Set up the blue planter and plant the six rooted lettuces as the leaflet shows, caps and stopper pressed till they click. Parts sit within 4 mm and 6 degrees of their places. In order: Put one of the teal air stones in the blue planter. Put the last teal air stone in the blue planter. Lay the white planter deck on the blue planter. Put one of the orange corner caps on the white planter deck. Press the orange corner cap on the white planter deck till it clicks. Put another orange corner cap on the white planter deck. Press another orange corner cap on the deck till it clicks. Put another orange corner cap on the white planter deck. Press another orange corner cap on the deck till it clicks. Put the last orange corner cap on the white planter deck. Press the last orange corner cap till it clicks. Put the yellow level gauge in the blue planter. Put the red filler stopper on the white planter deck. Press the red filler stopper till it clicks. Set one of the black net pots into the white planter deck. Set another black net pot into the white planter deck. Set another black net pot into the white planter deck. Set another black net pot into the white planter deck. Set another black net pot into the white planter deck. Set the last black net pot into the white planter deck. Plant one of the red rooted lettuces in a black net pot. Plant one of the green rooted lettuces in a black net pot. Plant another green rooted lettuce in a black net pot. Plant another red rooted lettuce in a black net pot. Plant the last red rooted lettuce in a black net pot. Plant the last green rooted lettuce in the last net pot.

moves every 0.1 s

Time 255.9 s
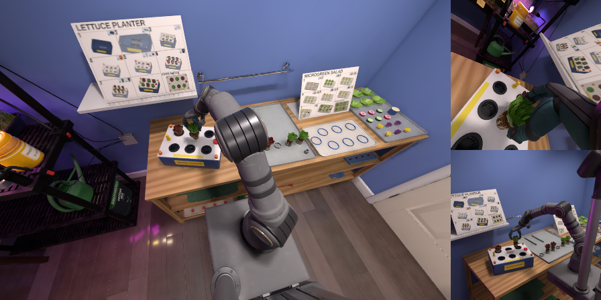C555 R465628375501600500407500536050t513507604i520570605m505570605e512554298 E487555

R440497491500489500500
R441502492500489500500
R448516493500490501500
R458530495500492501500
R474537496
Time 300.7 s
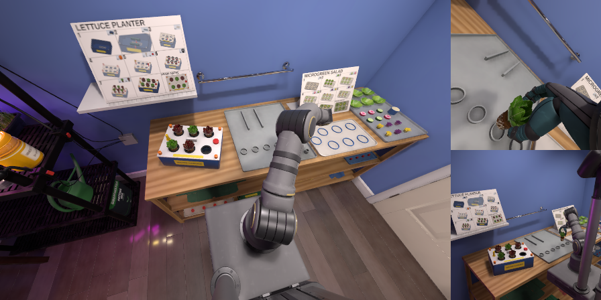C555 R598653395500600501482499598051t513508604i520571605m505571605e552572323 E487555

R439491485499488501500
R439492486499489500500
R439492486499489500500
R440492486499489500500
R440492486499488501500
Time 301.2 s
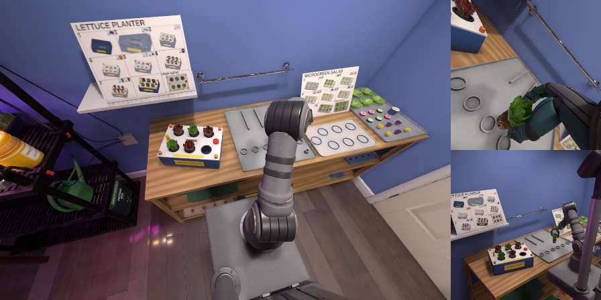C555 R570649388500600500465500594051t513508604i520571605m505571605e540559315 E487555

R440492486499488501500
R440492486500489501500
R440491485500489500500
R441491485500489500500
R441492486499488500500
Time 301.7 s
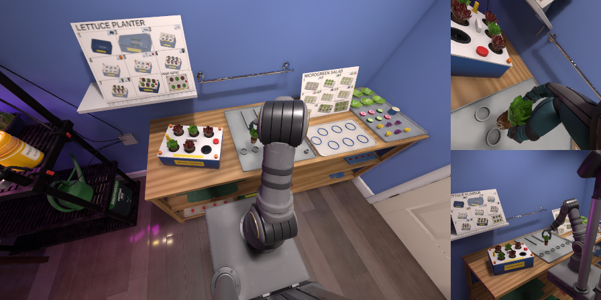C555 R542645382500600501449500586051t513508604i520571605m505571605e533551303 E487555

R441492486499489501500
R441492486499489500500
R441491486500489500500
R441492486500489500500
R441492486500489501500
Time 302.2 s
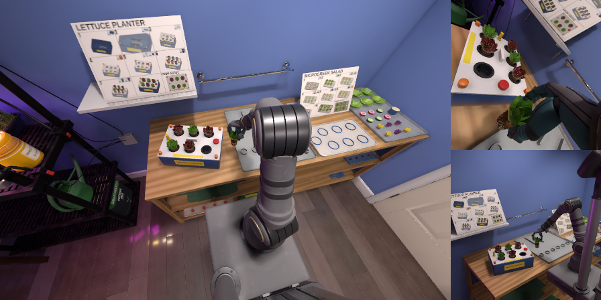C555 R515642375500600500434500575051t513508604i520571605m505571605e529547295 E487555

R441492486500489501500
R441491487500489501500
R441491487500489500500
R444493487500489500500
R457502490500492500500
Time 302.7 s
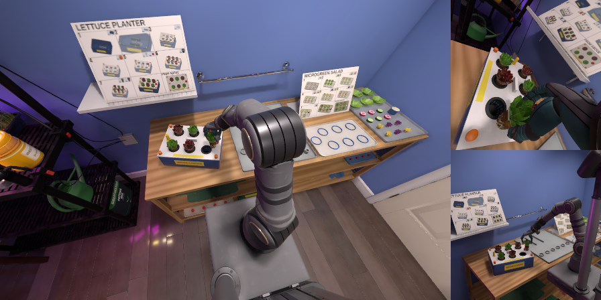C555 R487638368500600500422500563051t513508604i520571605m505571605e525547292 E487555

R473512493499495501500
R488512497
R496506499500499501500
hold
hold
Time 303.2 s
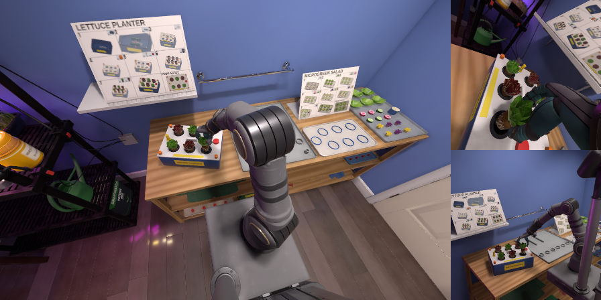C555 R480642366500600500419500559050t513508604i520571605m505571605e522548294 E487555

hold
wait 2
R501502502501500500500
R501505503
R501510503501500500500
R500513502
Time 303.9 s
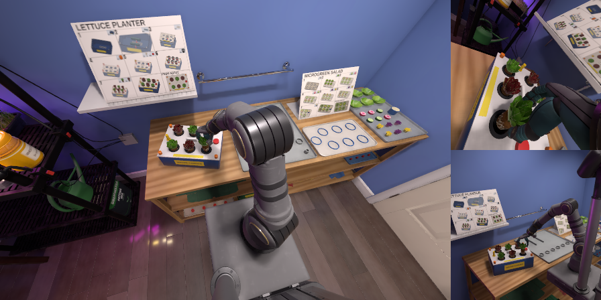C555 R480643367499600501419499559051t513508604i520571605m505571605e522549295 E487555

R501520501
R500524501
R501524500
R500519500t500508500i500497500m500495500
R501511500t500503500i500499500m500498500
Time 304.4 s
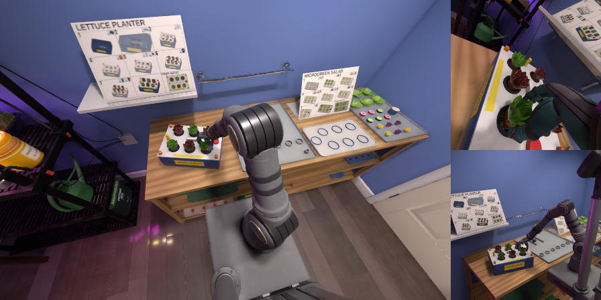C555 R480653367500600501419499559051t513508604i520571605m505571605e520552300 E487555

R501505500t500499500i500501500m500501500
R501501500t500499500
Rt500498500i500502500m500502500
Rt500498500i500503500m500503500
Rt500494500i500506500m500506500
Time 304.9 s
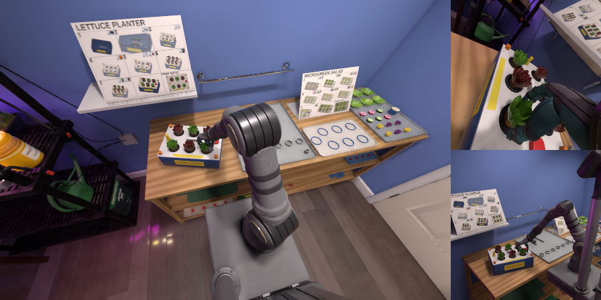C555 R480655367500600501419499559056t513505604i520573605m505573605e519552301 E487555

Rt500493500i500507500m500507500
hold
Rm500503500
hold
hold
R501487501
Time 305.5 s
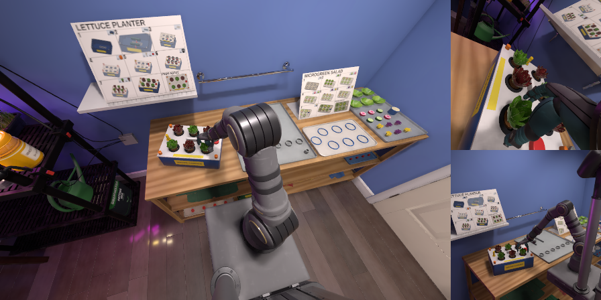C555 R480654367500600501419499559070t513498604i520580605m506580605e519552301 E487555

R501473501
R505459505500502500500
R511454510500504500500t500498500i500503500m500503500
R521461521500509500500t500492499i500508499m500508500
R531472530500513500500t500492499i500508499m500509500
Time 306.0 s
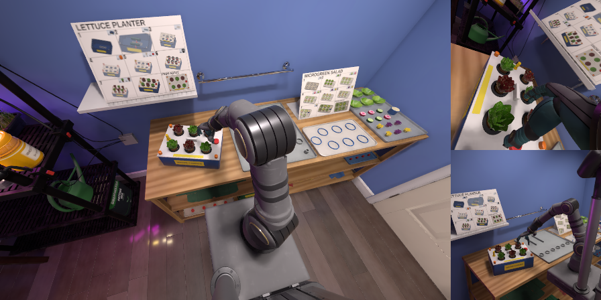C555 R483638371499600501422499563076t513495604i521584605m506583605e523548294 E487555

R538482537499516500500
R540487539499516500500
R540489539500516499500
R538489537500516499500
R532491531500513500500
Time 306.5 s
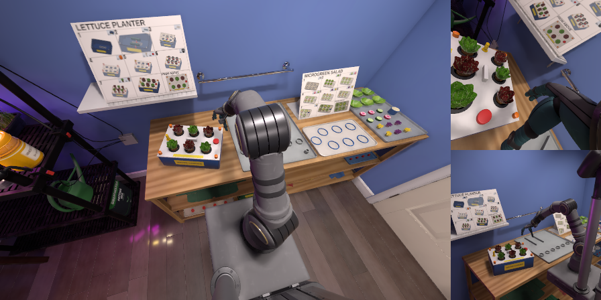C555 R501631388500600500441500581081t513490603i521589604m506590605e522550298 E487555

R525493524500510500500
R514496514500506500500
hold
R501499501
hold
